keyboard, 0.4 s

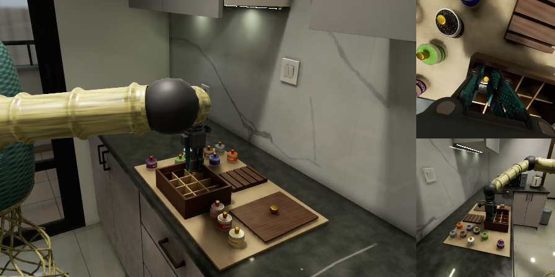R -35 576 1090, 1 100 0, 52 0 -85, 18. Base. Camera 656, 1 39 92, 100 -3 0

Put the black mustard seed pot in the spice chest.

> r17
